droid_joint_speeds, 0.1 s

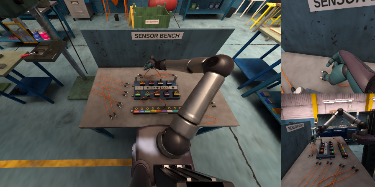R joints 33 56 45 89 36 8 -34, 686 114 154, 6 66 -75, 100 -6 2, 10, tips 15 29 124, 15 65 125, 6 43 74, -10 40 66, -21 39 59. Torso joints 751. Base. Head 0 57. Camera 13 153 763, 54 0 -84, 0 -100 0

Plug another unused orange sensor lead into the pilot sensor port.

[-0.22, 0.47, -0.07, -0.21, -0.12, -0.29, -0.08, 0.89, 0.000, 0.000, 0.000, 0.000, 0.000, 0.000, 0.000, 0.000, 0.000, 0.000, 0.000, 0.000, 0.000, 0.000, 0.000, 0.000, 0.000, 0.000, 0.00, 0.00, 0.00]
